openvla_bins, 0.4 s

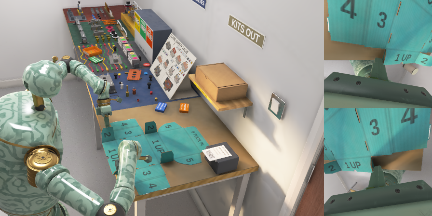R -163 273 1386, -20 54 82, 30 83 -47, 0. L -276 103 1633, 11 98 19, 34 14 -93, 0. Base. Camera 1907, 4 -83 -56

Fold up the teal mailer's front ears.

112 107 163 122 129 126 0 143 153 95 134 127 130 0 128 128 128
